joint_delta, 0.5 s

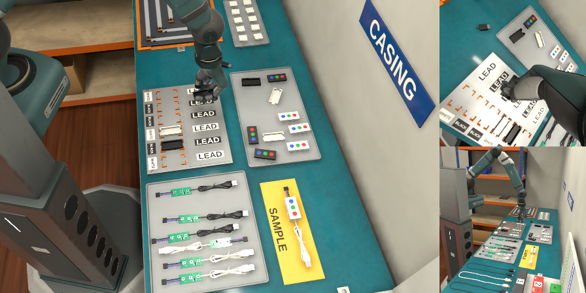R joints 67 39 112 28 4, 238 -375 75, -20 56 -80, 27 -76 -60, 0, tips 43 59 112, 20 42 63, 5 46 117. Torso joints 682. Base. Camera -434 -565 846, 56 11 -82, 18 -98 -1

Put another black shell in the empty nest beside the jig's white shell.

R528484680341518500t498501500i500500501m500500500 B500500500
